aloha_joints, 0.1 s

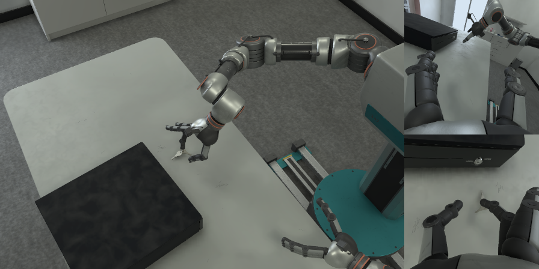R joints 76 44 -62 88 -128 88 -63, 705 -307 70, 54 -15 -83, 9 -97 23, 33, tips 0 -27 145, 23 100 132, 0 24 147, -23 102 130. L joints 24 19 -6 101 -85 70 -130, 557 94 126, 27 -96 -7, -93 -28 24, 126, tips 0 76 145, 23 -74 147, 0 -74 147, -23 -74 147. Torso joints 478. Camera 1015 358 1123, -29 -53 -80, -87 49 -1
[0.420, 0.330, -0.110, 1.762, -1.478, 1.220, -2.263, 1.00, 0.000, 0.076, 0.145, 0.023, -0.074, 0.147, 0.000, -0.074, 0.147, -0.023, -0.074, 0.147, 1.331, 0.768, -1.078, 1.540, -2.239, 1.528, -1.094, 0.26, 0.000, -0.027, 0.145, 0.023, 0.100, 0.132, 0.000, 0.024, 0.147, -0.023, 0.102, 0.130, 0.478]

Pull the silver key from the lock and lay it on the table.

[0.414, 0.328, -0.113, 1.756, -1.478, 1.220, -2.263, 1.00, 0.000, 0.076, 0.145, 0.023, -0.074, 0.147, 0.000, -0.074, 0.147, -0.023, -0.074, 0.147, 1.386, 0.767, -1.065, 1.552, -2.204, 1.597, -1.104, 0.26, 0.000, -0.026, 0.145, 0.023, 0.103, 0.129, 0.000, 0.024, 0.147, -0.023, 0.102, 0.130, 0.477]
